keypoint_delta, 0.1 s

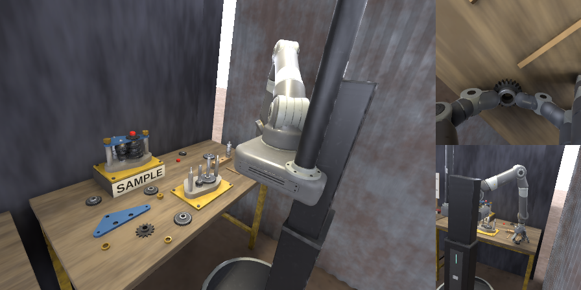R 292 575 1091, 0 100 0, -20 0 98, 21, tips 0 -24 157, 30 108 170, 0 20 159, -30 112 167. Base. Camera 589, 3 37 93, 100 -9 0

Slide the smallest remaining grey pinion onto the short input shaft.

R500500500497501515503500486t500512494i500501499m500481491r500492505 B500500500
